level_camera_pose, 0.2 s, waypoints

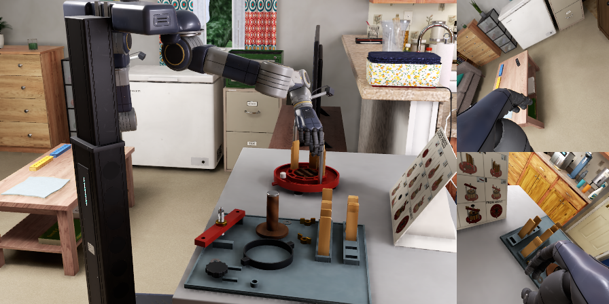R 272 517 1555, 6 100 -1, 17 -2 -99, 19, tips 15 30 124, 24 63 126, 7 64 126, -10 40 66, -21 39 60. L -444 460 2132, 6 100 -7, 20 -8 -98, 96, tips 15 12 123, 21 -106 124, 4 -106 125, -13 -107 122, -28 -104 102. Base. Camera 715, 0 32 95, 100 1 0
R568629639506600499517498401019t500500500i500500500m500500500r500500500l500500500 L389615783506600493520492402096t500500500i500500500m500500500r500500500l500500500 B500500500

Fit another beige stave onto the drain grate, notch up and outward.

R569632613502600498494499400020r500500499 L389615783505600493520492402096
